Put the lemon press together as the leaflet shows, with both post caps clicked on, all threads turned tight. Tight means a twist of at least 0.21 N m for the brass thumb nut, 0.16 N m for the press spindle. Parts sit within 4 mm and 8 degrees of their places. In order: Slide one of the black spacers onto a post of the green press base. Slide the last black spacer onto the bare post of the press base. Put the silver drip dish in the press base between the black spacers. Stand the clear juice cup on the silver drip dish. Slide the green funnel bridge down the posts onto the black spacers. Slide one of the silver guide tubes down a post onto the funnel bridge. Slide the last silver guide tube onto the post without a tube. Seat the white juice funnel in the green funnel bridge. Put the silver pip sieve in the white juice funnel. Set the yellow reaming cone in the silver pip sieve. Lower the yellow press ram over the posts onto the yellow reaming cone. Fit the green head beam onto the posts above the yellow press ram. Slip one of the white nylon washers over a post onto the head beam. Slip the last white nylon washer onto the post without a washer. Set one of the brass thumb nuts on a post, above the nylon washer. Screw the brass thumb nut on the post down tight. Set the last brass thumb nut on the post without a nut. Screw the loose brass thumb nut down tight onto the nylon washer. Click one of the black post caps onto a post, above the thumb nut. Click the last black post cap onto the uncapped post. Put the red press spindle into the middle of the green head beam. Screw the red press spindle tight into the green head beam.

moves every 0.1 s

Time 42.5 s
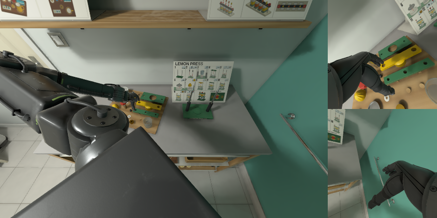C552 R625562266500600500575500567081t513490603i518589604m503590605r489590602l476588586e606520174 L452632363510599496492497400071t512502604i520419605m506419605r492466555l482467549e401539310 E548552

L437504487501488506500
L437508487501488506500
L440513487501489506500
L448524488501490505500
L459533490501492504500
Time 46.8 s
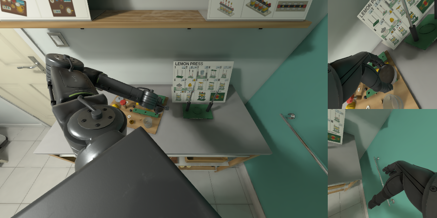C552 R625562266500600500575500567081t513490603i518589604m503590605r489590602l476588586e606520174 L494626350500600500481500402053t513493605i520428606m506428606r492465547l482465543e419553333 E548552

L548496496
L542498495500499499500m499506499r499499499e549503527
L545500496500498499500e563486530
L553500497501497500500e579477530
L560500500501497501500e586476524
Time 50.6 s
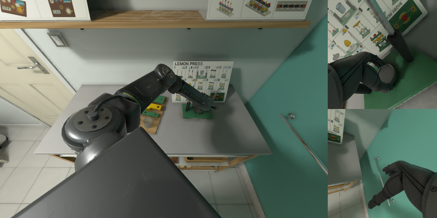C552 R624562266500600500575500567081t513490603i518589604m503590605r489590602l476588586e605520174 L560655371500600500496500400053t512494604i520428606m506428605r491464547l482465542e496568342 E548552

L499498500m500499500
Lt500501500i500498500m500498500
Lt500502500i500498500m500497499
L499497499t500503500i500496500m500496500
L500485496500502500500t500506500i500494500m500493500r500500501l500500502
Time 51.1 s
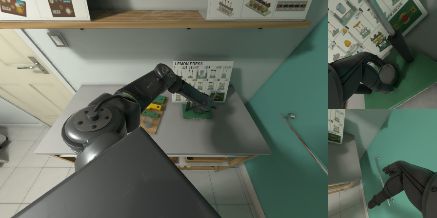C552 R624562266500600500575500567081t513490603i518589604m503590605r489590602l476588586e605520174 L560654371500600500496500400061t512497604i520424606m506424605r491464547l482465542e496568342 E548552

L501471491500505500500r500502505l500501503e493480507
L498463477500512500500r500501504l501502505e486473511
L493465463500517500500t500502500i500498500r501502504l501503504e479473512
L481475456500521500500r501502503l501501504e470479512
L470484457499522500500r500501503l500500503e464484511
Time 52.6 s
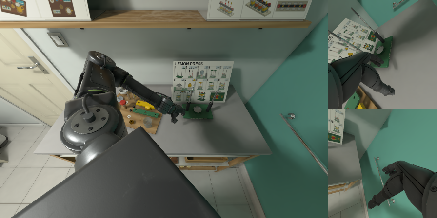C552 R624562266500600500575500567081t513490603i518589604m503590605r489590602l476588586e606520174 L519639343500600500417500444071t512503604i520419606m506419605r492466555l482467550e438556344 E548552

L452498494500523500500
L451498495499523500500
L450498496499523500500
L449498497499523500500
L450498498500521500500
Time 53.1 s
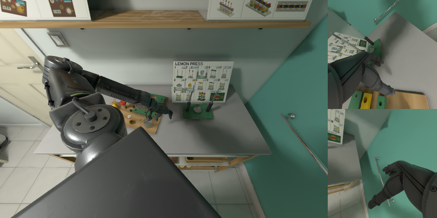C552 R625562266500600500575500567081t513490603i518589604m503590605r489590602l476588586e606520174 L499638341500600500404499473071t512503604i520419606m506419605r492466555l482467550e415553329 E548552

L451498499500519500500
L451497501500518500500
L449498503500517500500
L457500503500514499500
L471504501499509499500
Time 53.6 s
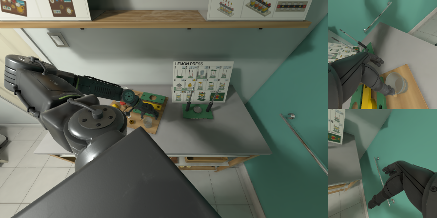C552 R625562266500600500575500567081t513490603i518589604m503590605r489590602l476588586e606520174 L476638342500600500400500501071t512503604i520419606m506419605r492466555l482467550e404546317 E548552

L484506499
L493505499500502500500
hold
hold
hold
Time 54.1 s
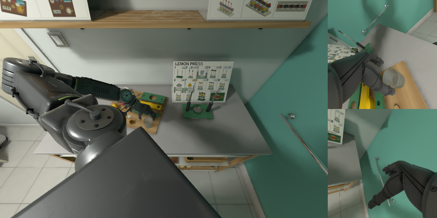C552 R625562266500600500575500567081t513490603i518589604m503590605r489590602l476588586e606520174 L474640342500600500400500504071t512503604i520419606m506419605r492466555l482467550e403547315 E548552

L499504498
L499509498500501501500
L499514499
L500516499
L500516499
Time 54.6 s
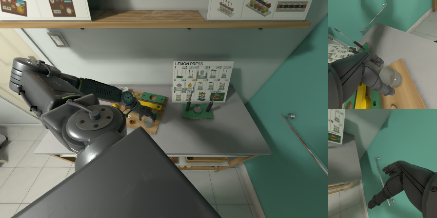C552 R625562266500600500575500567081t513490603i518589604m503590605r489590602l476588586e606520174 L473645342500600500400500505071t512503604i520419606m506419605r492466555l482467550e405549318 E548552

L499513499t501497500i500502500m499502500
L499510499t501492500i500507500m499508500
L499506499t500488500i500511500m500512500
L500503499t500490500i500510500
Lt500496500i499501500m500501500
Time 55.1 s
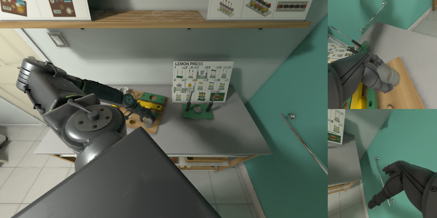C552 R625562266500600500575500567081t513490603i518589604m503590605r489590602l476588586e606520174 L473648342500600500400500505052t513494605i520429606m505429606r492466555l482467550e406551320 E548552

Lt500492500i499500500m500502499r500500498l500500499
Lt501488500i499502500m500504499l501500498
Li500504500m500505499r500500498
L500498499500499500500t501489499i500506500m500508499r500500498l501500498
L503487498500498500500t500489499r500500498l500500498
L509476498500497500500r500500498
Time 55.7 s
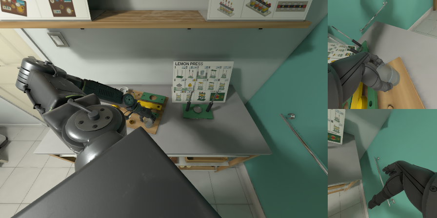C552 R625562266500600500575500567081t513490603i518589604m503590605r489590602l476588586e606520174 L474647342499600500400499504051t513491605i520428606m505428605r492466552l482467547e406550320 E548552

L525472498500494500500r500500498l500500498
L541476498500490500500
L554484498500488499500r500500498l500499498
L559490498499486499500
L561493499500484499500r500499498l500499498
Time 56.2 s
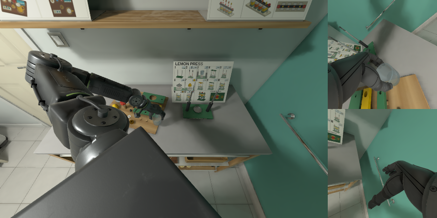C552 R625562266500600500575500567081t513490603i518589604m503590605r489590602l476588586e606520174 L491639341499600499401499490050t513491605i520428606m505428605r492466549l482466544e412549326 E548552

L562495501501483499500
L563496503502481499500
L564497503501480499500
L565497505501480499500r500499499l500499499
L564498507501480499500
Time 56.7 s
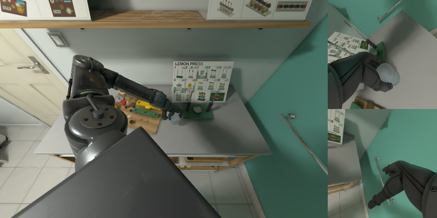C552 R625562266500600500575500567081t513490603i518589604m503590605r489590602l476588586e606520174 L519637342500600499407499463050t513491605i520428606m505428605r492465548l482465543e431558340 E548552

L563498510501480500500
L561497513501481500500
L558497520501481500500
L555497527501482500500e558509509
L548498537501483500500
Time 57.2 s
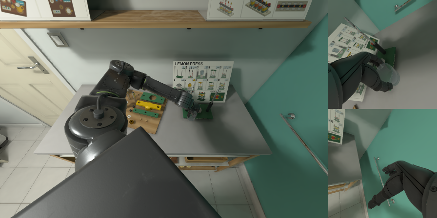C552 R624562266500600500575500567081t513490603i518589604m503590605r489590602l476588586e605520174 L543637348500600499420500440050t513491605i520428606m505428605r492464547l482465542e457566348 E548552

L541499545501484500500
L531501548501486500500
L522504546501489500500
L512507535501493500500
L505509522501496500500
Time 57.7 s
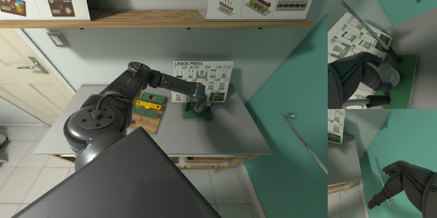C552 R624562266500600500575500567081t513490603i518589604m503590605r489590602l476588586e605520174 L560638368500600499435499424050t513491605i520428606m505428605r492464547l482465542e472568347 E548552

L501507511
hold
hold
hold
hold
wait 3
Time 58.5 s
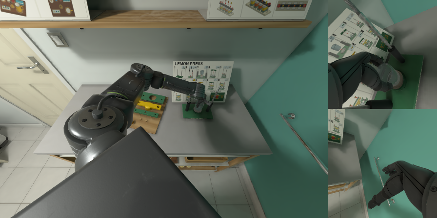C552 R624562266500600500575500567081t513490603i518589604m503590605r489590602l476588586e605520174 L560640371500600500436500423050t513491605i520428606m505428605r492464547l482465542e474569347 E548552

L499499500
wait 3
L499500499
L498501498
L498502498
L498503498
L499505499
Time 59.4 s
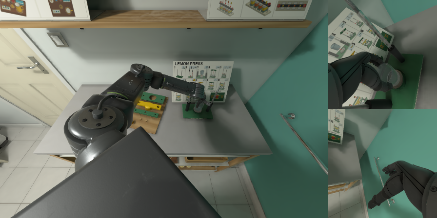C552 R624562266500600500575500567081t513490603i518589604m503590605r489590602l476588586e605520174 L560641371500600500436500423050t513491605i520428606m505428605r492464547l482465542e474570347 E548552

L499506499
L499506499
L499505499
L499505499
hold
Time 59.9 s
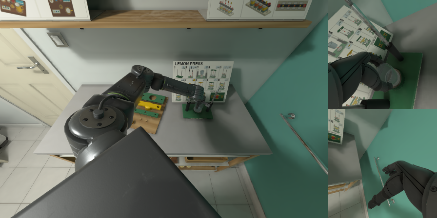C552 R624562266500600500575500567081t513490603i518589604m503590605r489590602l476588586e605520174 L560644371500600500436500423050t513491605i520428606m505428605r492464547l482465542e474571347 E548552

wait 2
Lt501493500i499503500m500504500
L499498500t500499500i500501500m500501500
Lt500501500i500499500m500499500
Lt500501500i500498500m500498500
Lt500502500i500497500m500498500
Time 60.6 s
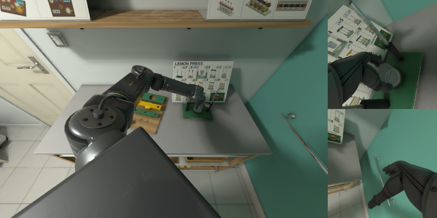C552 R624562266500600500575500567081t513490603i518589604m503590605r489590602l476588586e605520174 L560644371500600500436500423054t513493605i520427606m505427605r492464547l482465542e474571347 E548552

L500497499t500502500i500497500m500497500
L500488498t500506500i500495500m500495500r500500501l500501502e501492502
L499479495t500506500r500503503l500501503
L495474482500498500500m500497500r500501505l501502505
L490474467500497500500r500501503l500501503
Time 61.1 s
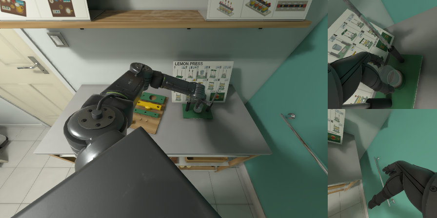C552 R624562266500600500575500567081t513490603i518589604m503590605r489590602l476588586e605520174 L560638369500600500436500423065t513499605i520421606m505422605r492466550l482466545e473568347 E548552

L481476455500496500500r500500502l501502503
L472480451500495500500t500504500i500496500m500496500r500500502l500501502
L461483456499495500500t500509499i500493500m500490500e470493501
L452486466499494500500t500509499i500492499m500490500r500500502l500500501e463490500
L443490481499494501500i500494499r500500502l500500501
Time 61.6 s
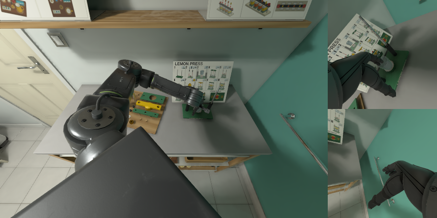C552 R624562266500600500575500567081t513490603i518589604m503590605r489590602l476588586e605520174 L547630351501600501442501418080t513508604i520414605m505413606r492466553l482468549e461565348 E548552

L439494496499494501500
L438498510499493501500l500500501
L440500521500493501500t500501500
L443503529500493501500
L447504534500493500500
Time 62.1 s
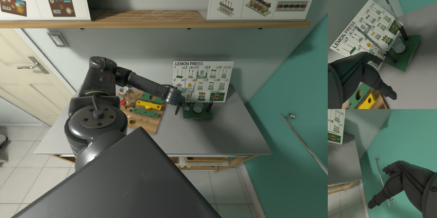C552 R624562266500600500575500567081t513490603i518589604m503590605r489590602l476588586e606520174 L521629355500600500451500413080t513510603i520413605m505411605r492466555l482468550e438560343 E548552

L449506538500492500500
L452507541500492500500
L453508543500493501500
L456509544500493500500
L457510545500493500500
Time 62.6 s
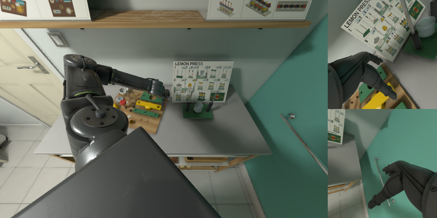C552 R625562266500600500575500567081t513490603i518589604m503590605r489590602l476588586e606520174 L500632374500600500461500408080t513510603i520413605m505411605r492466555l482468550e424555337 E548552

L459511546500493500500
L460513547501494500500
L463516547501494500500
L466521544501495500500
L471524540501496500500
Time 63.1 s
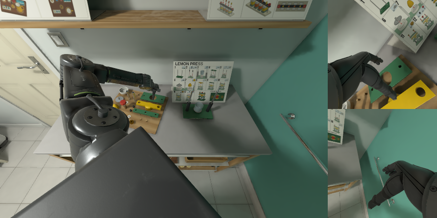C552 R625562266500600500575500567081t513490603i518589604m503590605r489590602l476588586e606520174 L483639395501600499469499405080t513510603i520413605m505411605r492466555l482468550e423555336 E548552

L480525527501497501500
L489523514
L496515504
L499507500
hold
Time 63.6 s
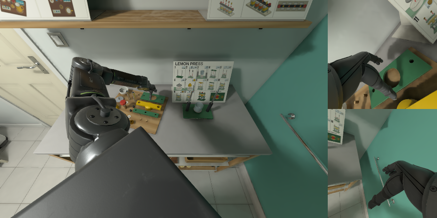C552 R624562266500600500575500567081t513490603i518589604m503590605r489590602l476588586e606520174 L477648402500600500472500404080t513510603i520413605m505411605r492466555l482468550e427559338 E548552

hold
hold
hold
hold
L501499498
L502499498
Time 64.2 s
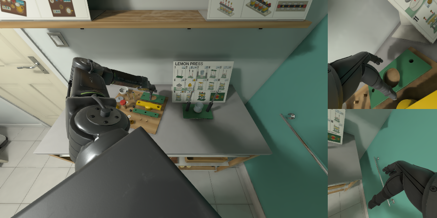C552 R624562266500600500575500567081t513490603i518589604m503590605r489590602l476588586e606520174 L478648402500600500472500404080t513510603i520413605m505411605r492466555l482468550e427559338 E548552

hold
hold
hold
L500503499
L499508499e507502504
L499513499
